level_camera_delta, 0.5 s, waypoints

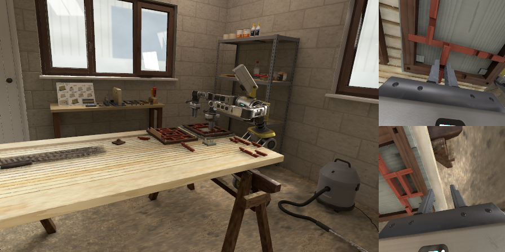R 73 469 2189, -1 100 0, -51 0 86, 40. L 208 499 1852, 0 100 -1, 86 0 52, 13. Base. Camera 1312, 1 25 97, 100 -6 0

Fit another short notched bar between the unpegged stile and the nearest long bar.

L500526499500501501487 B500500500
